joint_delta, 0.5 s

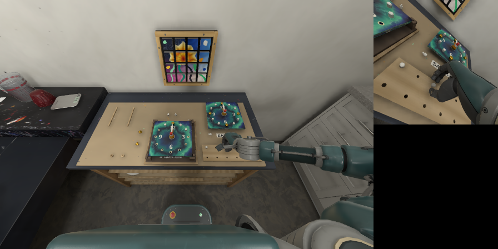R joints 73 69 -115 125 16 -53 90, 425 -215 836, -1 1 -100, 100 1 -1, 21, tips 15 29 124, 24 65 125, 6 65 125, -10 40 66, -22 39 59. Torso joints 742. Base. Head 0 54. Camera 126 -5 1454, 59 0 -81, 0 -100 0

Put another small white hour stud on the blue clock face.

R498499500498498501502487t501506499i500496500m500497500r500501498l501500499 B500500500
